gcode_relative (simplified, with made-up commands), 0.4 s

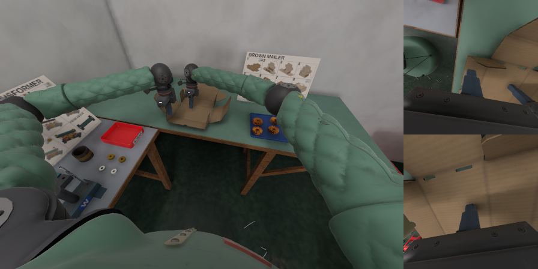R 832 250 16, -24 1 -97, 97 -4 -24, 0. L 660 317 87, 2 0 -100, 100 -3 2, 0. Base. Camera 138 25 551, 65 14 -75, 22 -98 0

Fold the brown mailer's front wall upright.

T1 G91 G1 X1.0 Y-1.4 Z-0.6
T2 G91 G1 X9.1 Y-42.6 Z-17.6 A-0.3 B-3.3 C0.0 S52.5
M100 (base) -0.1 0.1 0.1
